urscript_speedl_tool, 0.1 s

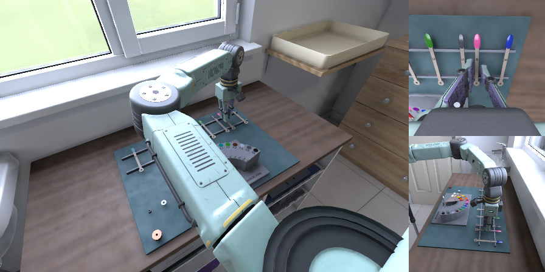R 76 493 618, 0 100 -1, 86 0 51, 14. Base. Camera 546, -2 70 71, 100 3 0

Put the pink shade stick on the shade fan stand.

speedl(in_tool([0.000, 0.000, 0.000, 0.00, 0.00, 0.00]), a=5)
rq_move(224)
set_base([0.000, 0.000, 0.00])
